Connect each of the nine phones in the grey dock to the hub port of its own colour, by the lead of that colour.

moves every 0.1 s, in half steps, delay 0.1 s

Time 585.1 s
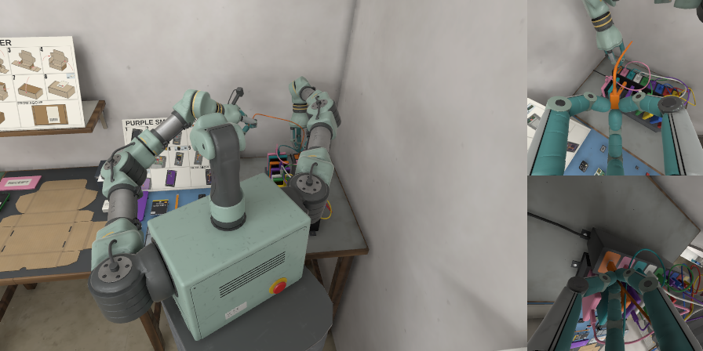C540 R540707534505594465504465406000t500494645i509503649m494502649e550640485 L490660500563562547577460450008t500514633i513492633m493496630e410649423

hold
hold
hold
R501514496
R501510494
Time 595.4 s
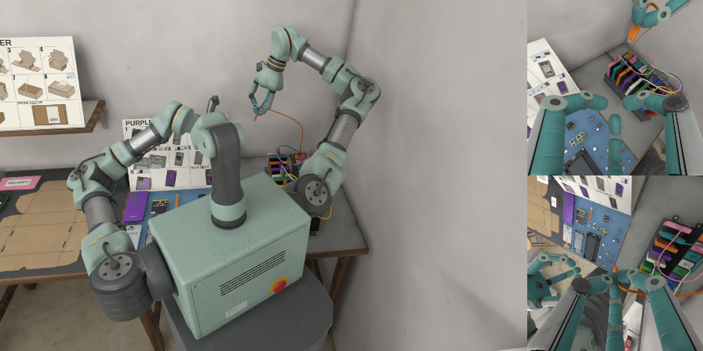C540 R498647504467594488594531484000t500496646i509505645m492505645e571616472 L473661482549566557585449486022t500519633i517490633m484491633e390650413

R536540512489596477500t500507496i491495495m508494495e514514496 L417532402452432502500
R536540512489596479500 L417532402452432502500
R535538510489594479500m509494495 L417532402454434502500
R536538512489594479500 L417532402454434502500
R536540512489594477500t500506497i492496496m508495496 L417532404454434502500
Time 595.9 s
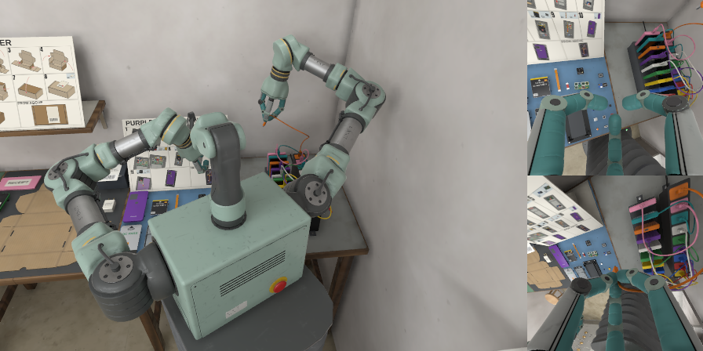C540 R505655508477597499568515429000t500497646i509505645m492505645e575619471 L456668464524583550579453539022t500519633i517490633m484491633e381643408

R536540512489596477500t500504498i494497497m505496497 L417534404452434502500
R534540512489596477500 L415534404452434502500
R534540512489596477500 L415534404452434502500
R534542512489592477500 L415534404454434502500e461512463
R532546512491588479500t500505497m506496496 L418532406454434502500e459516459
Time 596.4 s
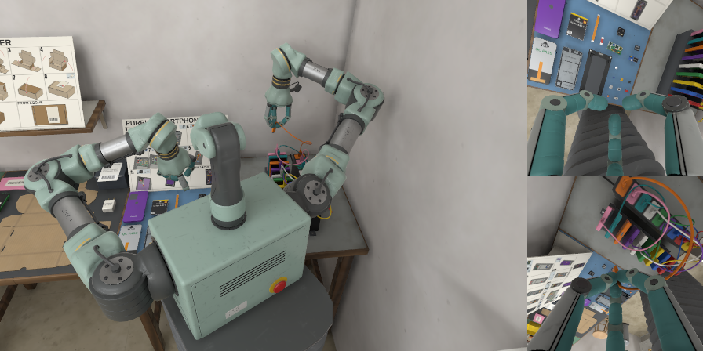C540 R513664511492600501514502401000t500496646i509505645m492505646e575621472 L439676445506596528552473581022t500519633i517490633m484491633e374639402

R527560509494572483500 L425530415458440501500
R519578506494552487500i493496496m506495496 L436526427464450501500
R512596502497532492500t500506497 L455516449476466501500
R506606499m507495496 L474508469486480500500
R504602498
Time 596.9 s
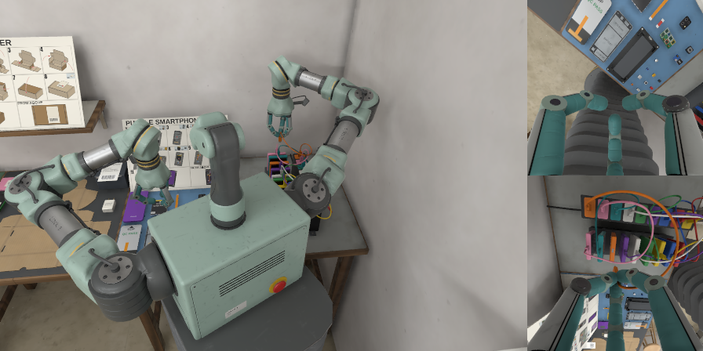C540 R518677513503600497469498405000t500496646i509505645m492505645e573625474 L425682429500600503518497598022t500519633i517490633m484491633e367642394

R501588496
R500560496t500505498i494497497m505496497
R500534496
R498514496
Rt500505497m506496497 L500498496
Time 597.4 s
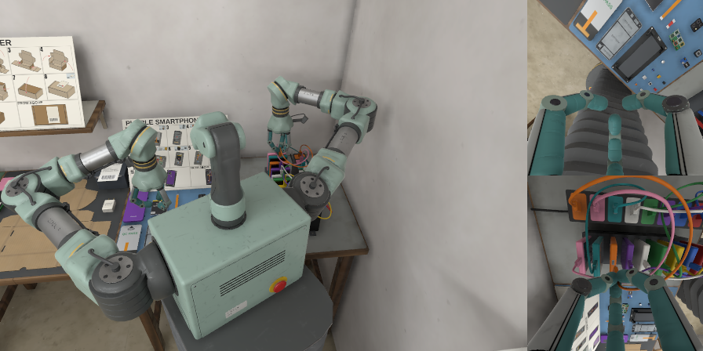C540 R518693513504600497466498406000t500497646i509505646m493505645e574632475 L424682428500600500514500599022t500519633i517490633m484491633e366643393

hold
hold
hold
hold
R500502500498482500500
R500506502496466499500
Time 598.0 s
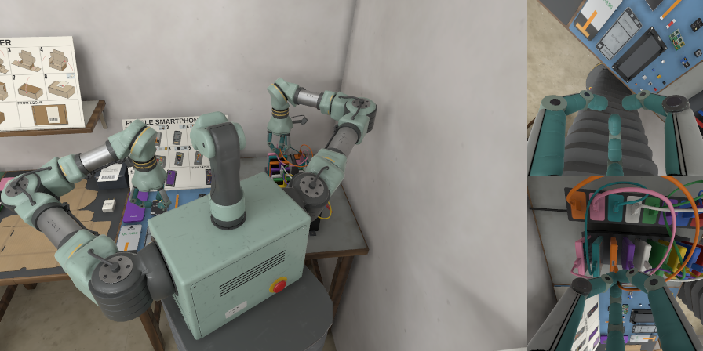C540 R518694513504600497466498406000t500497646i509505646m493505646e574633475 L424682427500600500514500599022t500519633i517490633m484491633e366643393

R500508504496460499500
R500506502496466499500
R500502502498478498500
R500500498
hold
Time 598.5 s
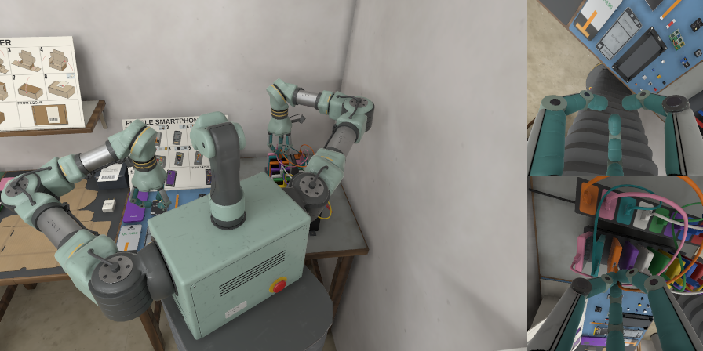C540 R518695514505600495485496401000t500497646i509505646m493505646e573633476 L424682428500600500514500599022t500519633i517490633m484491633e366643393

hold
hold
R502504498500504504500
R502510498501506506500
R500514496501506506500
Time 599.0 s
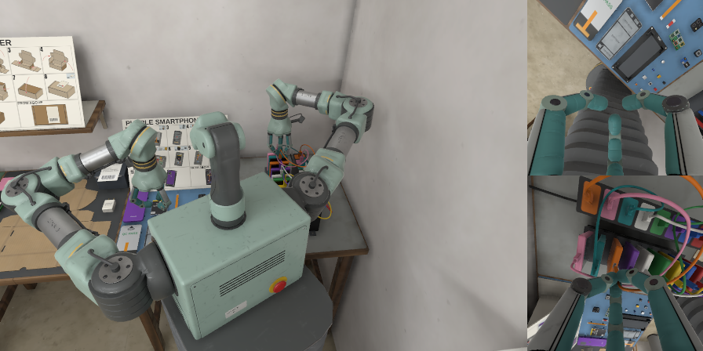C540 R518696514505600495487496401000t500497646i509505646m493505646e573633476 L424682427500600500514500599022t500519633i517490633m484491633e366643393

R497514494
R497514494
R498516496e494500503
R500514496
Ri493496496m506495496
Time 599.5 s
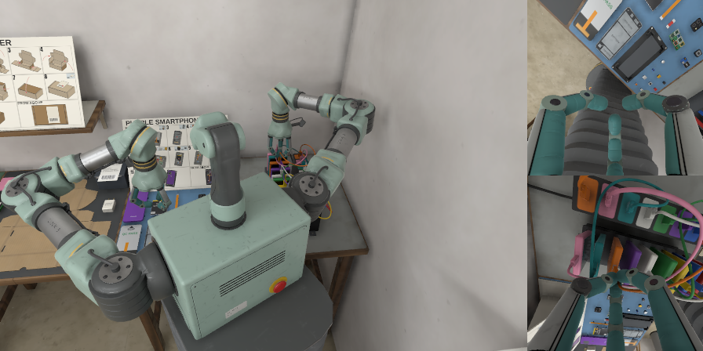C540 R518699514503600495485496401000t500497646i509505646m493505646e574634475 L424682427500600500514500599022t500519633i517490633m484491633e366643393

R502508498500500500500t500506497i492495496m507494496
R502508500t500507496i491495495m508494495
Rm509494495
hold
hold
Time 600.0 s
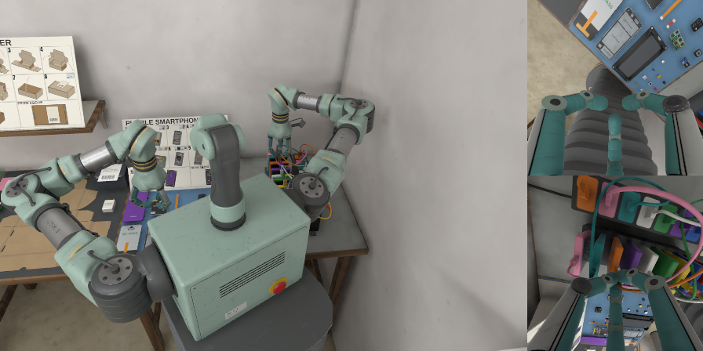C540 R518699514502600495485496401000t500497646i509505645m493505645e574634475 L424682427500600500514500599022t500519633i517490633m484491633e366643393

R502512500
R502518500
R502522500
R502524500
R502522498
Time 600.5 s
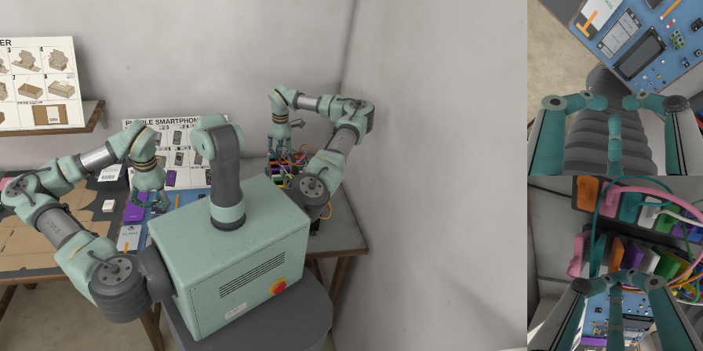C540 R518700514502600495485496401000t500497646i509505645m493505645e573634475 L424682427500600500514500599022t500519633i517490633m484491633e366643393

hold
Ri490495495
hold
R504522498
hold
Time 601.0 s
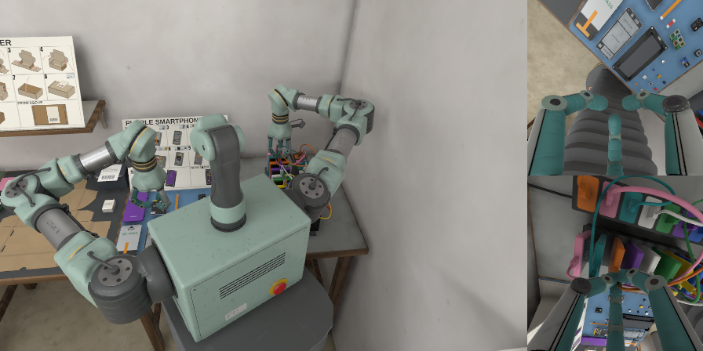C540 R518700514502600496485496401000t500497646i509505645m493505645e573634476 L424682427500600500514500599022t500519633i517490633m484491633e366643393

hold
R506522497 L502498500 B500501500
R510522499 L508498501 B502503500
R518522500 L516498502 B503506500
R524522501 L523500503 B505509500
R530522500 L527500503 B506511500
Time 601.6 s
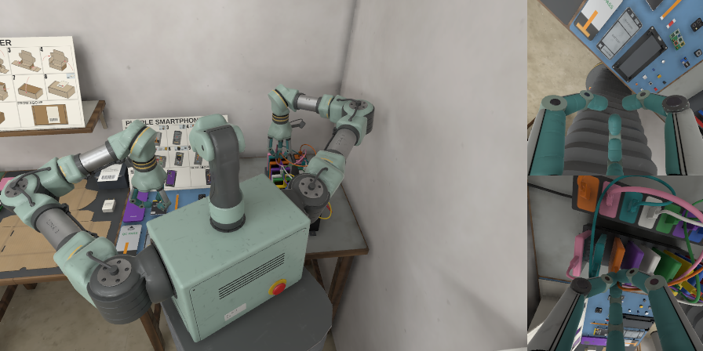C540 R518700514502600496485496401000t500497646i509505645m493505645e572635475 L424682427500600500514500599022t500519633i517490633m484491633e366643393

R534522500 L531500502 B507512500
R534522502 L533498504 B506512500
R534522500 L533498504 B506511500
R530522500 L529498502 B505509500
R524522499 L523498503 B504507500
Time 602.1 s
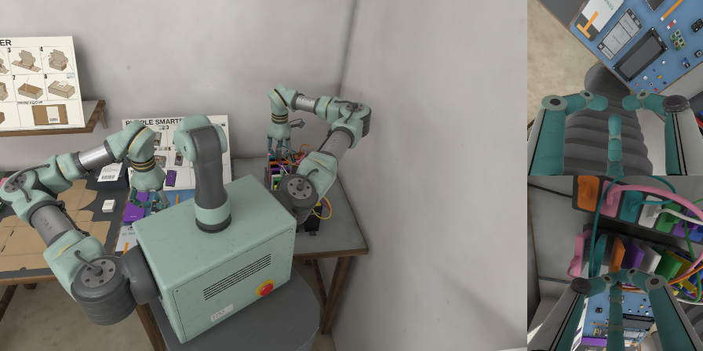C540 R518700514503600496485496401000t500497646i510505645m493505645e570635472 L423682427500600500514500599022t500519633i517490633m484491633e363643398

L514498502
L510498501
hold
hold
hold
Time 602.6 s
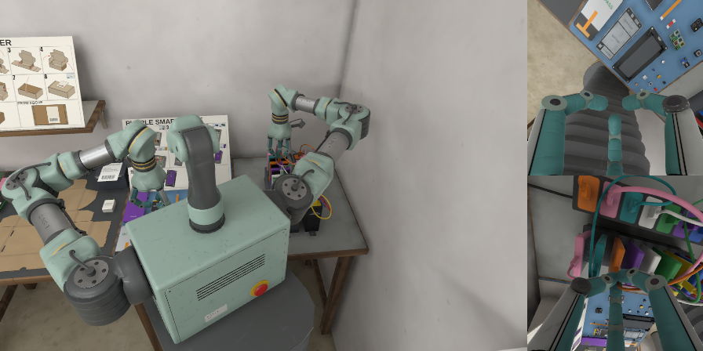C540 R518700514502600496485496401000t500497646i510505645m493505645e570636471 L424682427500600500514500599022t500519633i517490633m484491633e363643400

hold
R500506500 L500496500t500501500i501500500m498499500
R502510500m508494495 L500492498t500510500i508496500m491495500
R502506500498500498500t500502498i494497497m504496497 L501484494t500515503i515491506m484491506
R502502498t500493500i500501500m497500500 L500478488t500518510i521488514m479488514
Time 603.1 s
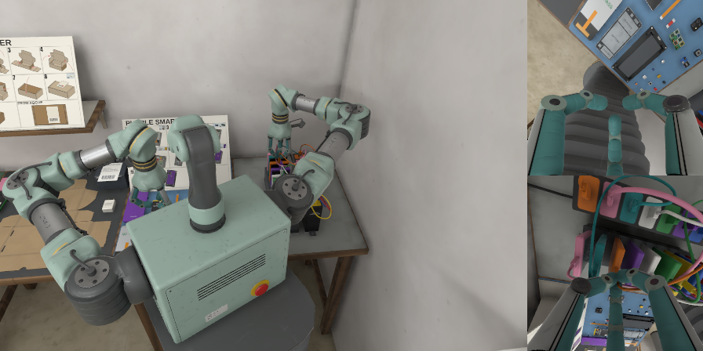C540 R518700514502600495485496401000t500497646i509505645m493505645e569636471 L424682427500600500514500599026t500522633i518489633m482489633e363643400

R500500496t500487501i505503501m493503501 L502472482t500520513i519489513m481489513
R500498496t500487501i506504502m492503502 L501470480t500514509i512493507
Rt500488501i507504502m492504502 L501468478
R500494496t500492501i507503502m496502501 L503468477m498499500
R500484498t500494501i503501501m499501500 L503468477
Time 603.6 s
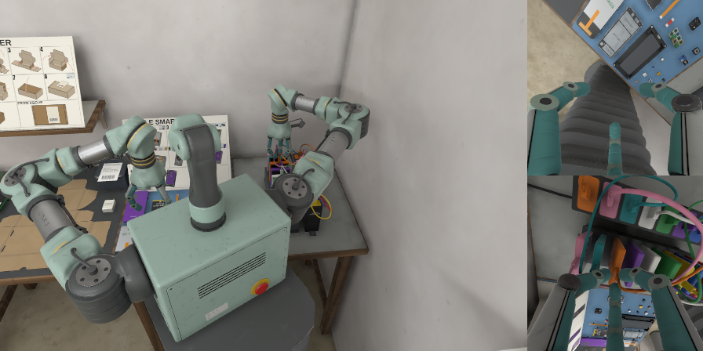C540 R518701514503600494485495401017t500484646i514508646m486508646e569636471 L425678425500600500514500599078t500546646i541476646m459476647e363640399

R500470498t500491501i504502500m496502500 L503468477t500502500
R500452498t500482500i510506500m489506500 L501468478
R500434498t500473498i517510500m482510500 L501468478
R500420496t500468496i520512500m479512500 L501468478
R500412498t500474496i515509500 L503468477
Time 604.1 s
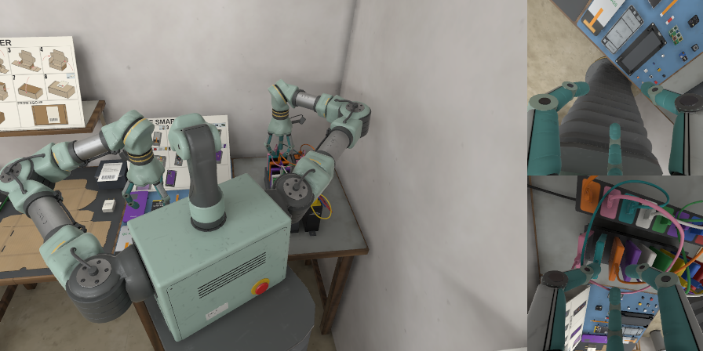C540 R518695515503600494485495401046t500464646i525514647m476514647e569634471 L425672421500600500514500599081t500548646i542476646m458475647e363636399

R504406501 L503470477
R511408505t500505502 L503472479
R519408510t500513504 L502476484
R526408515t500513503 L500480488
R529408519
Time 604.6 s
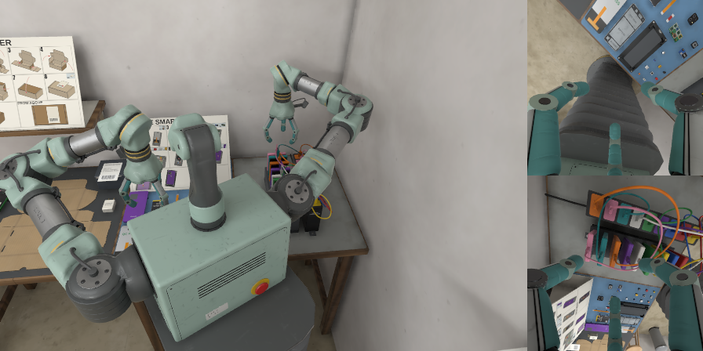C540 R519679516503600495485495401080t500447645i539523647m461523647e569627470 L426666418500600500514500599081t500548646i542476646m458475647e363632399

R531408518t500497500i506503500m494503500
R535410504498502500500t500487500i513507500m487508500 L499496494
R540412481496504500500t500480500i518510500m482511500
R551416443494510499500m486508500
R559422410490516499500
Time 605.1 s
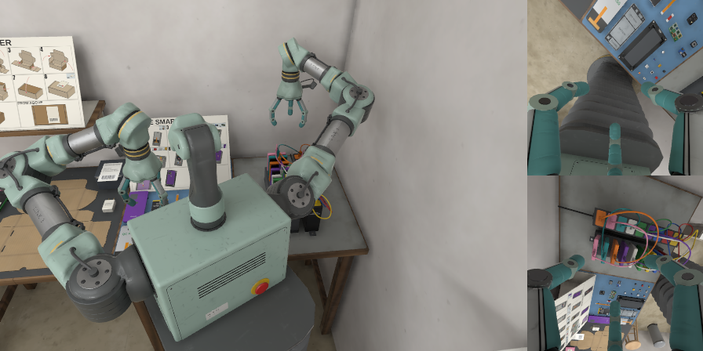C540 R526662518502600494484494401101t500441647i550529647m450529647e568619468 L426665417500600500514500599081t500548646i542476646m458475647e363631398

R558434400488518500500
R549448407488516500500
R532466433
R517480462
R506490481
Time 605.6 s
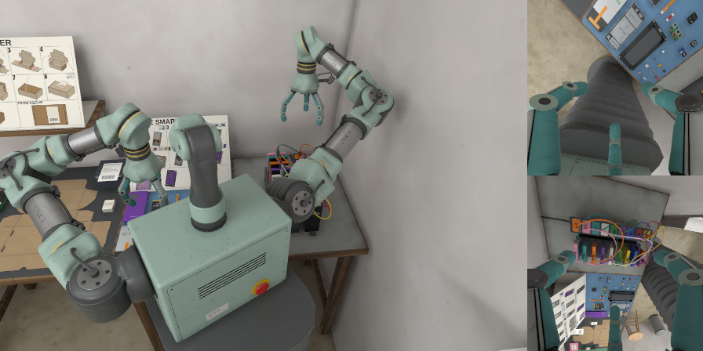C540 R536650502501599487475488404118t500433646i558533647m442533647e578616460 L426665417500600500514500599081t500548646i542476646m458475647e363631398

hold
hold
hold
hold
R495502495502502498500t500508500i496498500m504498500
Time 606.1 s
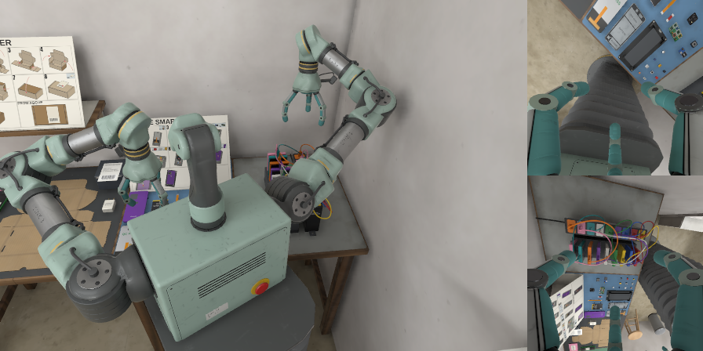C540 R537649501502599486474487404118t500433646i558533647m442533647e578616459 L426665417500600500514500599081t500548646i542476646m458475647e363631398

R489512493503502494500
R475528491506504485500t500506500m504498500
R464544488509504479500i496498500m504498500
R456554487513506472500i496498500m504498500
R450560486514506470500i496498500m504498500
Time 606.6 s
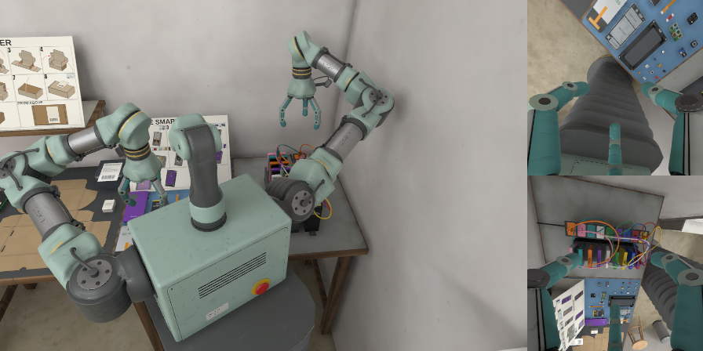C540 R533654500509599489471492405106t500440646i553531647m447531647e577617460 L426665417500600500514500599081t500548646i542476646m458475647e363631398

R448562484514506470500t500502500i496498500m504498500
R448564484514506470500t500503500i496498500m504498500
R448566484514506470500t500504500i496498500m504497500
R448566484516506470500t500503500i496498500m504497500
R448566484516506470500t500503500i496498500m504497500
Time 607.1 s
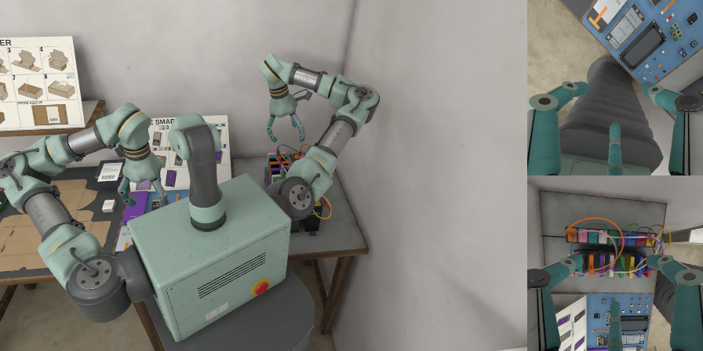C540 R524666498530596498467508406095t500443646i548528647m453527647e570619467 L426665417500600500514500599081t500548646i542476646m458475647e363631398

R448566484514506470500t500503500i496498500m504498500
R454564486513504472500t500503500i496497500m504498500e425498542
R462560489511504476500t500503500i496497500m504498500e428496535
R475554491508502483500t500504500i496497500m504498500
R487550494t500505500i496498500m504498500
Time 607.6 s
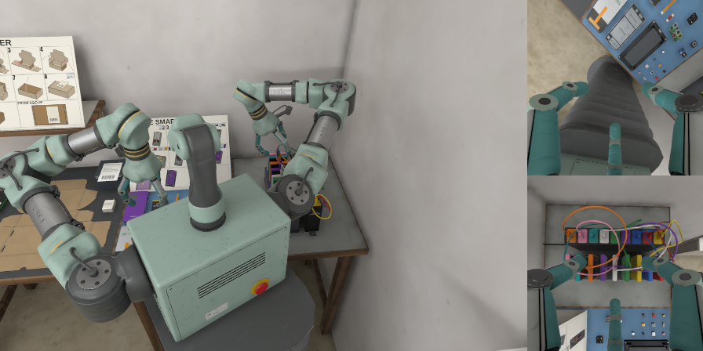C540 R516679496547588505467523408084t500448646i542524647m458524647e557619475 L426665417500600500514500599081t500548646i542476646m458475647e363631398

R497546494t500505500i496498500m504498500
R503544496t500505500i496498500m504497500
R506542497t500505500i496498500m504497500
R504540498t500505500i496497500m504497500
R504538498t500505500i495497500m505498500
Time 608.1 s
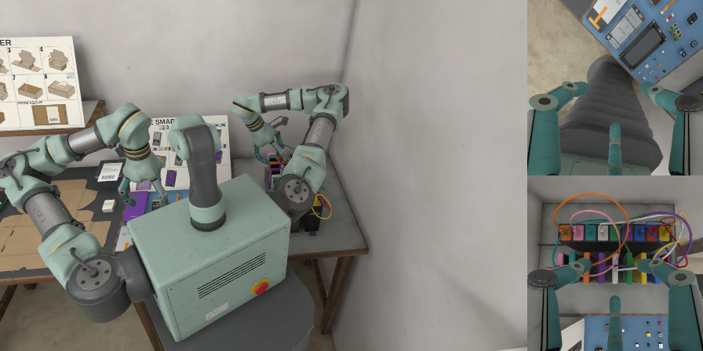C540 R515688496550587506468525409070t500455646i537521647m463521647e553623477 L426665417500600500514500599081t500548646i542476646m458475647e364631399

R501536496t500505500i495497500m505498500
R501526496t500505500i495497500m505498500
R502516498t500505500i495497500m505497500
Rt500505500i495497500m505497500
Rt500505500i495498500m505497500
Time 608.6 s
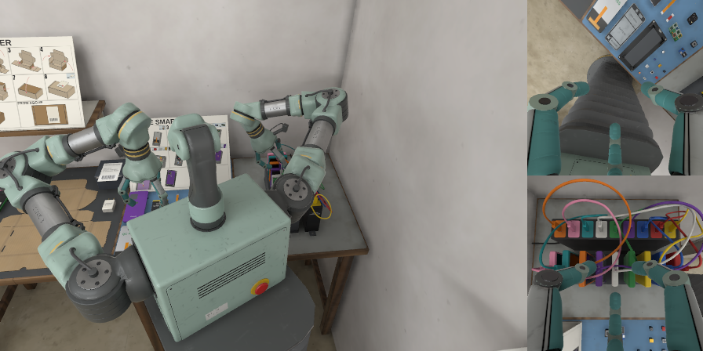C540 R516695496550587506468525409055t500463646i530517647m470517647e554627478 L426665417500600500514500599081t500548646i542476646m458475647e363631398

Rt500505500i495498500m505497500
R500498496t500505500i495497500m505497500
Rt500505500i495497500m505497500
Rt500505500i495497500m505497500
Rt500505500i495497500m505497500
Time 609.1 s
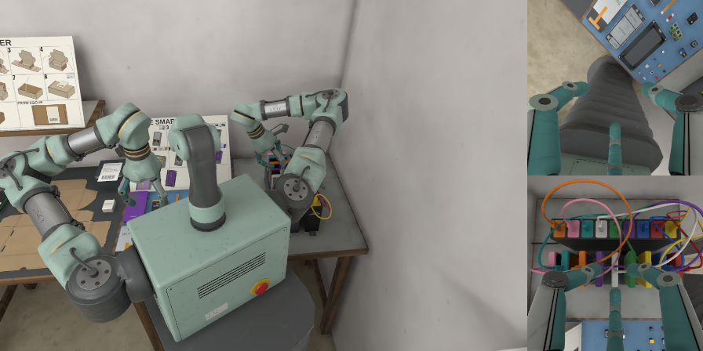C540 R516695496550587506468525409039t500471646i523513647m477513647e554628478 L426665417500600500514500599081t500548646i542476646m458475647e363631398

Rt500505500i495497500m505497500
Rt500505500i495497499m505497499
Rt500505500i494497499m505497499
Rt500505500i495497499m504497500
Rt500505500i495497500m504498500
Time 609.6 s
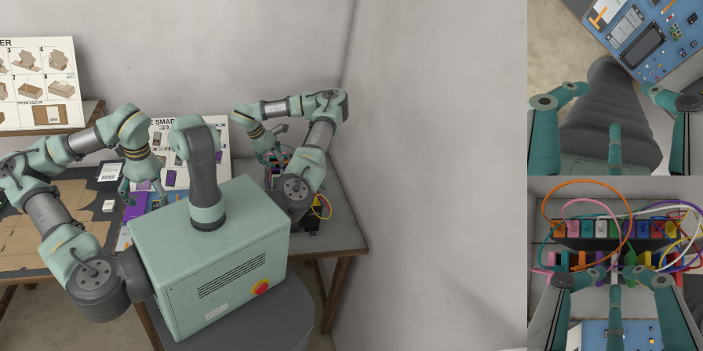C540 R516695496550587506468525409024t500478646i517510647m485509646e554628478 L426665417500600500514500599081t500548646i542476646m458475647e363631398

Rt500505500i496498500m504498500
Rt500505500i496497500m504498500
Rt500505500i495497500m504498500
Rt500505500i495497500m504498500
Rt500505500i495497499m504497500
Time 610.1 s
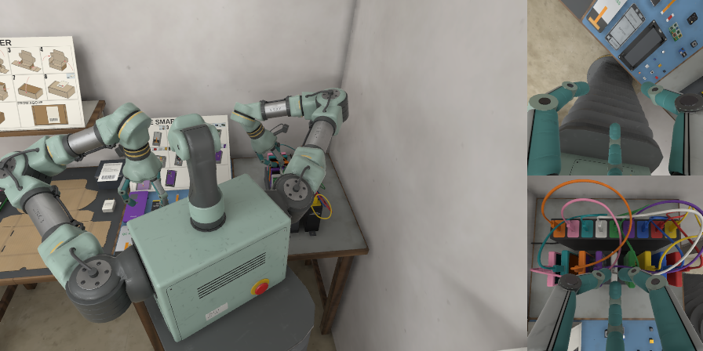C540 R516695496550587506468525409011t500486646i512507647m490506647e554628478 L426665417500600500514500599081t500548646i542476646m458475647e363631398

Rt500505500i494497499m504497500
Rt500505500i494497499m504497500
Rt500505500i495497500m505497500
Rt500505500i495497500m505497500
Rt500506500i494496499m506496499
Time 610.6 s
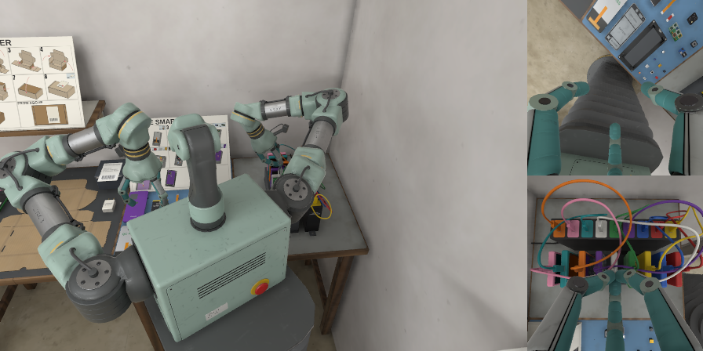C540 R516695496550587506468525409000t500492647i507504648m493504648e554628478 L426665417500600500514500599081t500548646i542476646m458475647e363631398

Rt500507499i493496498m507496498
Rt500507497i491494495m509495495
Rt500519489i476486483m524486483
Rt500530478i463478465m537478465
Rt500537469i456474449m544474449
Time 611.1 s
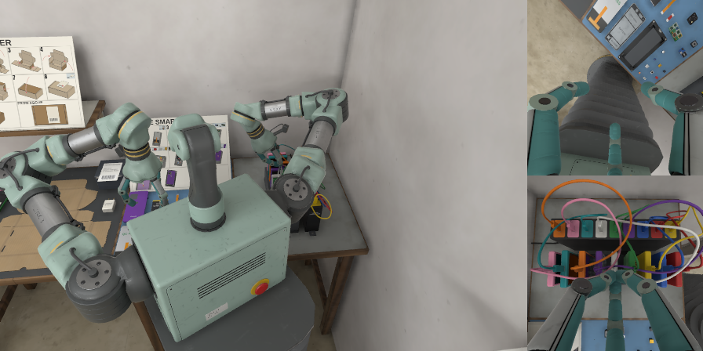C540 R516695496550587506468525409000t500494648i506504649m495504649e554628478 L426665417500600500514500599081t500548646i542476646m458475647e363631398

hold
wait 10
Rt500534472i458475452m542475452
Rt500521484i470482471m530482471
Rt500499495i495496491m505496491
Rt500486500i511505498m489505498
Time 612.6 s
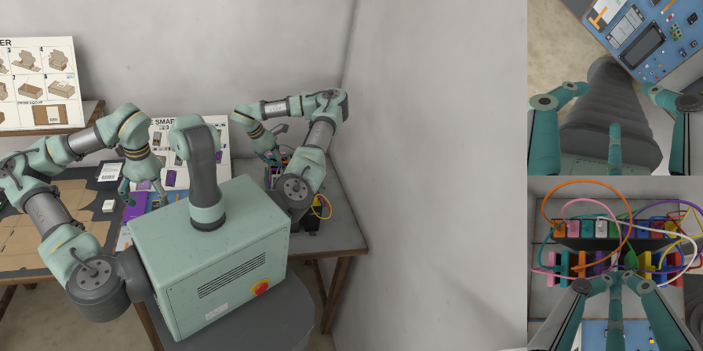C540 R516695496550587506468525409000t500496647i505504649m495504649e554628478 L426665417500600500514500599081t500548646i542476646m458475647e363631398

Rt500487500i512507499m489506499
Ri510506501
hold
hold
Rm499501500
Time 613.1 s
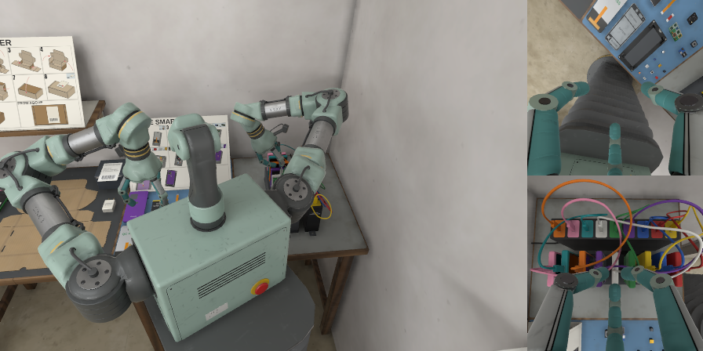C540 R516695496550587506468525409022t500481646i516509646m484509647e554628478 L426665417500600500514500599081t500548646i542476646m458475647e363631398

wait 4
R504496498
R508496499
R510496499
R510496499
R506492497
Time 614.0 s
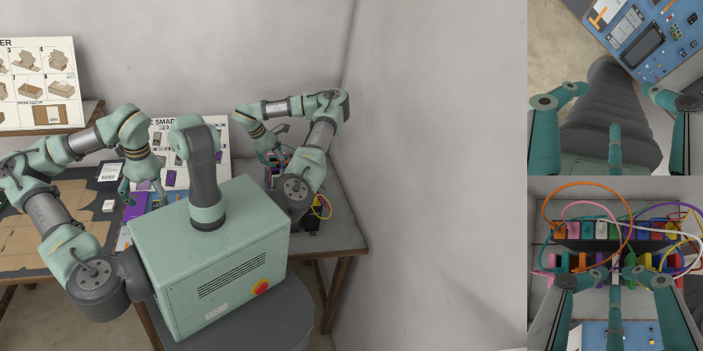C540 R517695496550587506468525409023t500481646i517510646m483509646e555628478 L426665417500600500514500599081t500548646i542476646m458475647e363631398

R504488498
R500480496
R500474496
R500472496
R500474496
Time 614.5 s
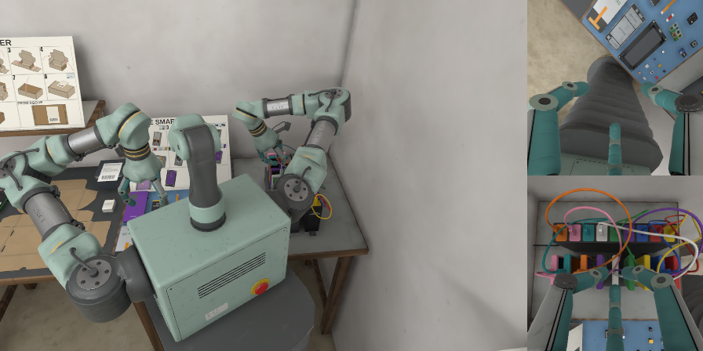C540 R518692496550587506468525409023t500481646i517510646m483509646e555626477 L426665417500600500514500599081t500548646i542476646m458475647e363631398

hold
hold
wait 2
Rt500501500i499499500m501499500
R498496496t500504500i496498500m504498500
R496498497
